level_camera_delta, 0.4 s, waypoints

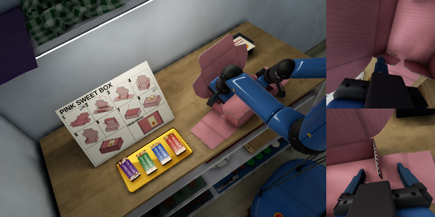R 259 907 780, -37 82 44, 77 0 64, 93. L 64 837 664, -24 92 29, 58 38 -72, 0. Base. Camera 927, -15 78 61, 98 19 0

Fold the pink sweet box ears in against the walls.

R502504498501502501454 L518512476499500499501 B500500500
